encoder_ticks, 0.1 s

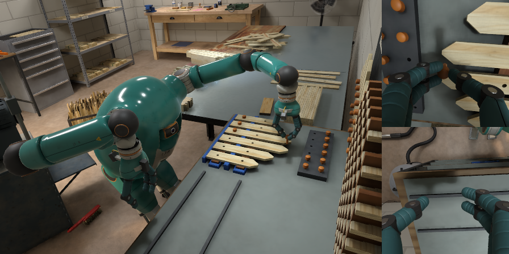R joints 129 123 -76 125 116 -104 -59, 333 -412 145, 0 0 -100, -4 100 0, 48, tips 0 -33 145, 12 32 147, -12 32 146. L joints 131 52 -85 75 -77 91 -127, 612 115 103, 7 1 -100, -100 -3 -8, 7, tips 0 12 145, 12 -12 146, -12 -12 146. Torso joints 351. Base. Camera 786 -820 691, -47 73 -50, 86 50 -9
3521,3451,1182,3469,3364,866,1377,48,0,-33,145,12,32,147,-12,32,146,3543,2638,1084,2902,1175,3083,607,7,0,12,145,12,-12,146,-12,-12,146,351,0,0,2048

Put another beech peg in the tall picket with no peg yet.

3520,3451,1181,3470,3362,867,1377,48,0,-33,145,12,31,147,-12,32,146,3552,2699,1092,3074,1193,3072,720,0,0,2,139,12,-4,143,-12,-4,142,351,0,0,2048
